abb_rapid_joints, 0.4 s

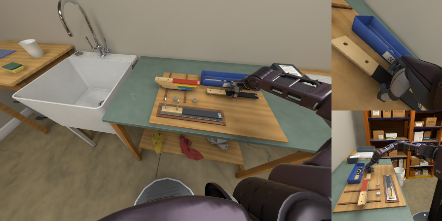R joints 108 78 -122 91 68 -46 45, 511 -460 873, 0 0 -100, 94 -34 0, 18, tips 14 17 91, 15 59 92, 5 37 57, -8 34 51, -18 33 46. Torso joints 590. Base. Camera 125 -17 1304, 61 -11 -79, -18 -98 0
MoveAbsJ [108.4,77.6,-122.3,90.6,67.8,-45.7,44.5], vmax, fine, tool0;
g_MoveTo 18.1;
Set_thumb [14.2,17.0,91.1];
Set_index [14.7,58.6,91.9];
Set_middle [5.3,36.7,57.3];
Set_ring [-8.0,33.6,51.2];
Set_little [-17.7,32.9,46.3];
Set_torso [589.8];
Set_base [0.0,0.0,0.0];

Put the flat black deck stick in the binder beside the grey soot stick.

MoveAbsJ [115.4,78.8,-116.2,91.9,72.5,-57.7,38.4], vmax, fine, tool0;
g_MoveTo 3.2;
Set_thumb [14.6,26.0,87.9];
Set_index [16.2,47.1,87.2];
Set_middle [5.6,36.7,53.9];
Set_ring [-8.1,33.6,49.6];
Set_little [-17.6,33.4,44.6];
Set_base [-0.1,0.1,0.0];
